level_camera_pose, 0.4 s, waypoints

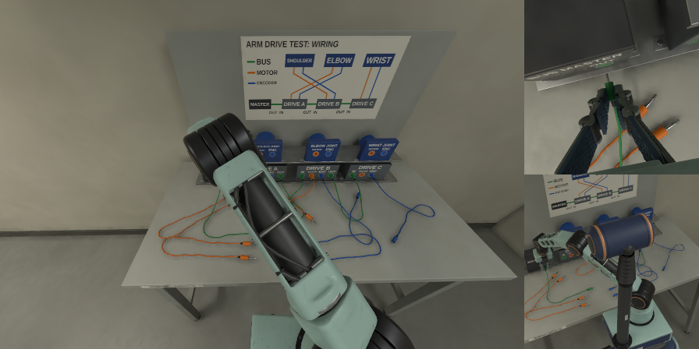R -191 601 612, -1 96 29, 100 0 3, 12. Base. Camera 663, 0 67 74, 100 0 0
R452650403499596529600500503012 B500500500

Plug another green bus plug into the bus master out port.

R452650407499596529600500503000
